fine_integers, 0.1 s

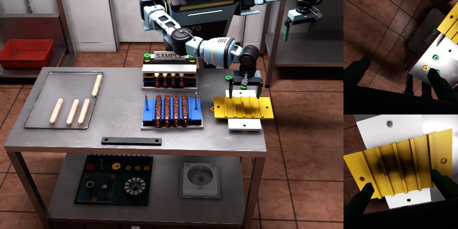R 588 61 113, 0 0 -100, -27 -96 0, 110. L 452 342 292, 1 0 -100, 7 -100 0, 110. Base. Camera 1788 -500 1228, -71 14 -69, 22 98 -3
58815,6072,11338,-31125,4230,-24,11000,45248,34213,29181,31393,1133,102,11000,0,0,0

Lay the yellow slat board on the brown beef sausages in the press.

58758,5988,9038,-31116,4225,-34,11000,45234,34231,29163,31388,1136,101,11000,7,5,2
